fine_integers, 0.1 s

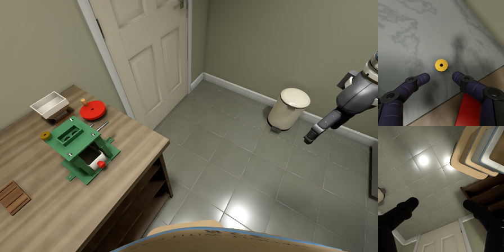R 270 -334 257, 0 0 -100, -35 94 0, 69, tips 0 -43 146, 0 42 147. L 212 801 53, -21 52 -83, 93 38 0, 34, tips 0 25 146, 0 -25 147. Base. Camera 88 -8 574, 59 -8 -80, -13 -99 0
27005,-33400,25662,5555,-30915,57,6873,0,-4291,14579,0,4242,14680,21151,80125,5268,-14577,-21652,-4540,3366,0,2545,14610,0,-2481,14653,0,0,0

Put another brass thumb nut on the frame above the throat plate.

27015,-33386,25659,5554,-30909,45,6854,0,-4292,14574,0,4208,14679,20726,81524,3358,-14591,-21642,-4532,3380,0,2516,14607,0,-2491,14648,-1,-1,4
